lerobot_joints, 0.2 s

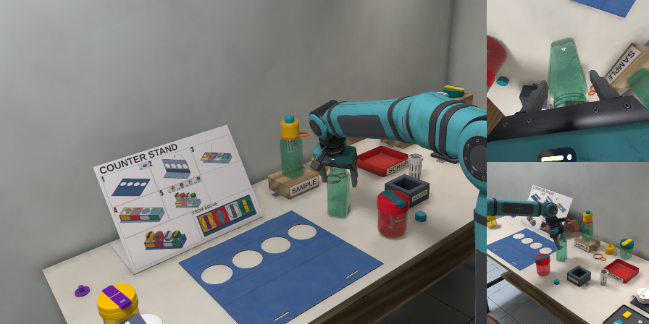R joints 7 2 104 -17 62 57, 705 -134 911, 19 -28 -94, 84 54 1, 80. Camera -263 613 1534, 83 -38 -41, -46 -88 -10
{"j1.pos": 6.9, "j2.pos": 1.8, "j3.pos": 104.2, "j4.pos": -16.6, "j5.pos": 61.9, "j6.pos": 56.9, "grip.pos": 73}

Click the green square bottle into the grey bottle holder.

{"j1.pos": 6.9, "j2.pos": 1.9, "j3.pos": 105.0, "j4.pos": -16.7, "j5.pos": 60.9, "j6.pos": 57.1, "grip.pos": 73}
